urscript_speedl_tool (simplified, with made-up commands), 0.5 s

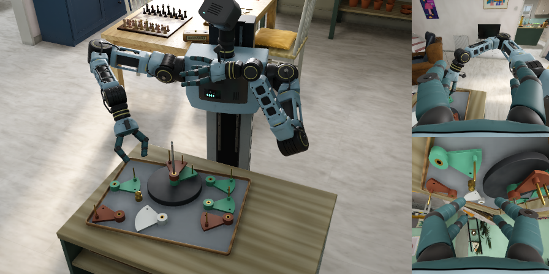R -255 953 1191, 31 75 -59, 89 -2 45, 48, tips 19 -32 131, 19 32 131, -19 32 131, -19 -32 131. L -64 712 1359, -97 13 23, 23 2 97, 112, tips 19 66 131, 19 -66 131, -19 -66 131, -19 66 131. Base. Camera 1889, -1 59 81, 100 1 0

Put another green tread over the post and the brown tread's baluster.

right: speedl(in_tool([0.073, -0.086, -0.016, 0.70, 0.14, 0.78]), a=5)
right: rq_move(146)
right: set_thumb([0.000, 0.000, 0.000])
right: set_index([0.000, 0.000, 0.000])
right: set_middle([0.000, 0.000, 0.000])
right: set_ring([0.000, 0.000, 0.000])
left: speedl(in_tool([0.000, 0.000, 0.000, 0.00, 0.00, 0.00]), a=5)
left: rq_move(0)
left: set_thumb([0.000, 0.000, 0.000])
left: set_index([0.000, 0.000, 0.000])
left: set_middle([0.000, 0.000, 0.000])
left: set_ring([0.000, 0.000, 0.000])
set_base([0.000, 0.000, 0.000])
